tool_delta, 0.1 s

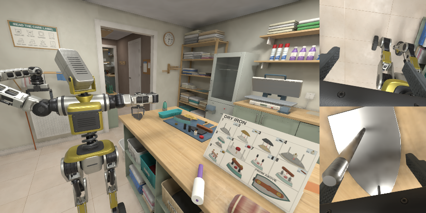R -217 510 1361, 0 100 -1, 96 0 27, 110. L -853 276 946, 0 100 0, 89 0 46, 110. Base. Camera 1440, 1 29 96, 100 -4 0

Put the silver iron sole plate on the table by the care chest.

R500500512500500500500 L500500500
